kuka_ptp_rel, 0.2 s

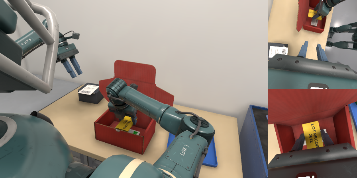R joints 80 12 -81 87 -125 89 73, 547 3 78, 43 0 -90, -1 -100 0, 56. L joints 93 46 -65 72 -70 101 -55, 532 239 258, 1 -49 -87, -100 -1 -1, 31. Torso joints 390. Base. Camera -77 -280 561, 83 34 -44, 39 -92 2

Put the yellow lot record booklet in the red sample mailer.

R: PTP_REL {A1 -2.18, A2 0.07, A3 -1.57, A4 -0.53, A5 -2.02, A6 -2.26, A7 0.54}
R: GRIP(52.8)
